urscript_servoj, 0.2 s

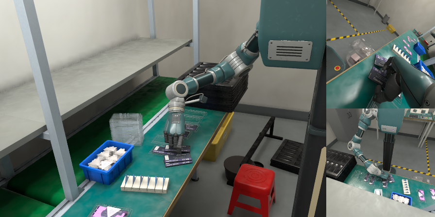R joints 32 26 -67 93 72 -62 -58, 367 67 7, -1 2 -100, -30 95 2, 30, tips 16 16 107, 16 78 107, 6 44 74, -10 41 66, -21 39 59. Torso joints 754. Base. Camera 9 900 598, 41 -81 -42, -90 -42 -6
servoj([0.5671, 0.4453, -1.1661, 1.6212, 1.2499, -1.0796, -1.0163])
rq_move(174)
set_thumb([0.016, 0.016, 0.107])
set_index([0.016, 0.078, 0.107])
set_middle([0.006, 0.044, 0.074])
set_ring([-0.010, 0.041, 0.066])
set_little([-0.021, 0.039, 0.059])
set_torso([0.754])
set_base([0.000, 0.000, 0.0000])

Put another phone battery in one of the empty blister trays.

servoj([0.5640, 0.4425, -1.1677, 1.6135, 1.2483, -1.0746, -1.0217])
set_index([0.015, 0.078, 0.107])
set_middle([0.006, 0.043, 0.074])
set_ring([-0.010, 0.040, 0.065])
